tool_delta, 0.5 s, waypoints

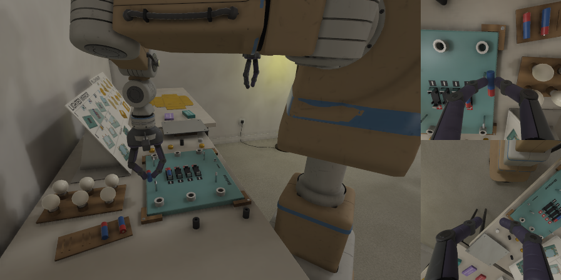R 163 136 898, 0 100 0, -56 0 -83, 29, tips 0 -23 146, 0 23 147. L -173 339 540, -1 100 0, -94 -1 -34, 8, tips 0 13 146, 0 -12 146. Base. Camera 425, 0 39 92, 100 -1 0

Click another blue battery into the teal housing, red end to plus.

R500499500500500500500t500500500i500500500 L434406508501500508492t500492497i500511496 B500500500
